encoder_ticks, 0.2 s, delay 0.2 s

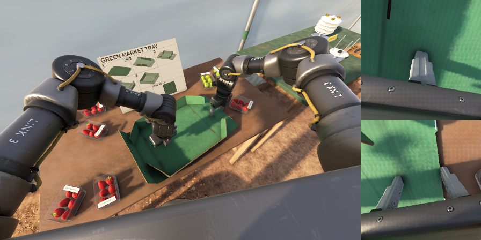R joints 87 27 -123 69 -56 11 -69, 591 -310 16, -2 4 -100, 42 -91 -4, 68. L joints 87 -8 -122 94 -66 -15 38, 453 12 16, 19 9 -98, 43 -90 0, 0. Torso joints 824. Base. Camera 119 -14 659, 57 -10 -82, -18 -98 0
3035,2360,646,2836,1415,2175,1259,68,3033,1955,656,3113,1301,1878,2480,0,824,0,0,2048

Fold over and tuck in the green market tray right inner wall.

3039,2358,646,2825,1411,2192,1249,66,3017,1954,645,3094,1314,1875,2465,0,823,0,0,2048
